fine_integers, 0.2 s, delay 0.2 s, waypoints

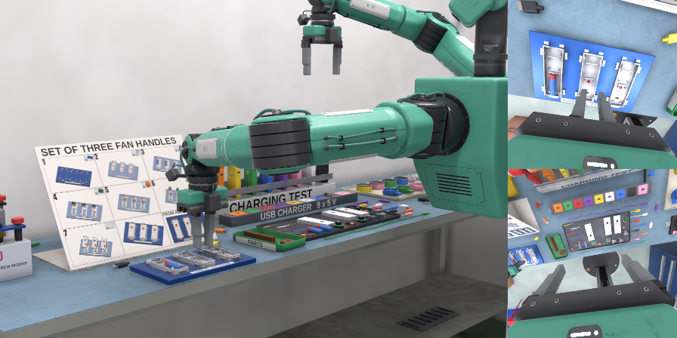R 536 35 1236, 0 0 -100, 0 -100 0, 110. L 430 544 860, 0 1 -100, 1 -100 -1, 22. Base. Camera -766 1495 1255, 73 -67 -15, -68 -73 0
53593,3547,123559,31394,-6,-42,11000,43019,54429,85990,-31357,-162,-45,2200,0,0,0

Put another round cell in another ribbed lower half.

53596,3490,123536,31407,-9,-26,11000,44142,43858,85990,-31406,-225,-12,2200,67,21,5
